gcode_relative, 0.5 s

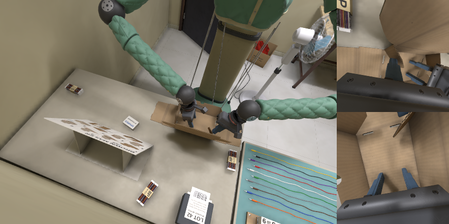R 604 -8 817, -6 32 -95, 99 17 0, 50. L 628 115 859, 21 -37 -90, 12 -91 40, 0. Base. Camera 1101 50 1641, -50 -20 -84, -45 89 5

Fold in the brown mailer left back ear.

T1 G91 G1 X0.1 Y-0.5 Z-0.1 A0.0 B0.0 C0.0 S50.0
T2 G91 G1 X18.2 Y-19.8 Z-9.8 A-0.4 B0.3 C0.0 S0.0
